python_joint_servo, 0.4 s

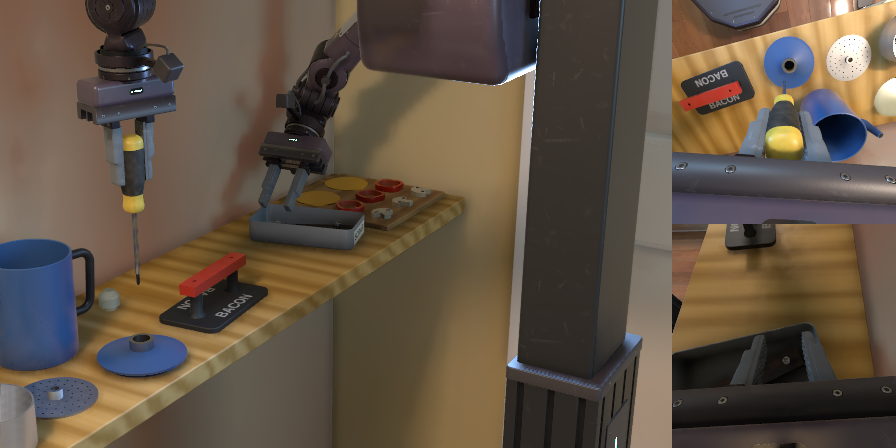R joints 68 40 -128 44 -15 64 -149, 512 -293 915, -8 73 -68, 99 12 0, 36. L joints 106 42 -118 116 -69 3 143, 418 167 1098, 0 0 -100, 31 95 0, 28. Torso joints 927. Base. Camera -477 1168 1500, 48 -81 -33, -86 -52 1
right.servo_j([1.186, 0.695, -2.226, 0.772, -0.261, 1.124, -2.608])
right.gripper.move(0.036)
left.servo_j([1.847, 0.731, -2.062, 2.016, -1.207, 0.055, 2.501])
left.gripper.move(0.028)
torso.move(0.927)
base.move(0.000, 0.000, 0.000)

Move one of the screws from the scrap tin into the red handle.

right.servo_j([1.154, 0.668, -2.222, 0.703, -0.244, 1.151, -2.604])
right.gripper.move(0.030)
left.gripper.move(0.000)
